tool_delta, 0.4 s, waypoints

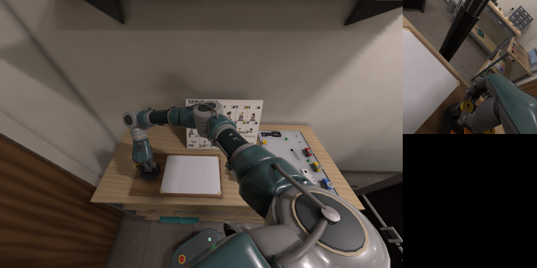R -237 581 307, 0 100 1, 20 1 -98, 19, tips 15 30 124, 24 64 125, 6 64 125, -10 41 63, -21 39 57. Base. Head -29 50. Camera 703, 0 77 64, 100 0 0

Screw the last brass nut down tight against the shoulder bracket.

R502500500500500590485t501512497i499493498m500494498r500500496l500500497 B500499500 E500500
